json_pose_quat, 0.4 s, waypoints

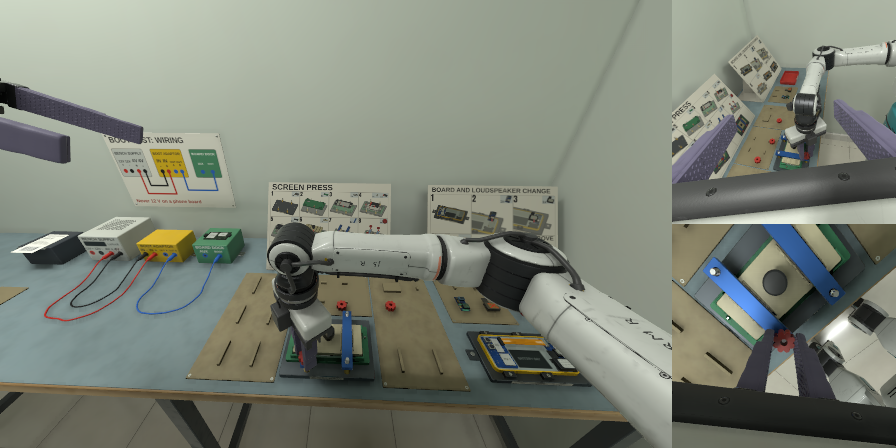R 435 13 61, 0 0 -100, -89 -46 0, 27. L 463 217 471, 12 -92 -38, -99 -14 3, 128. Base. Camera 160 -12 506, 87 -12 -48, -13 -99 0
{"right": {"position": [0.435, 0.013, 0.061], "rotation": [0.001, 0.856, -0.518, 0.001], "gripper": 0.027}, "left": {"position": [0.463, 0.217, 0.471], "rotation": [0.374, 0.634, -0.539, 0.409], "gripper": 0.128}, "base": [0.000, 0.000, 0.000]}

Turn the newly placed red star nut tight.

{"right": {"position": [0.435, 0.012, 0.061], "rotation": [0.001, 0.851, -0.525, 0.001], "gripper": 0.040}}
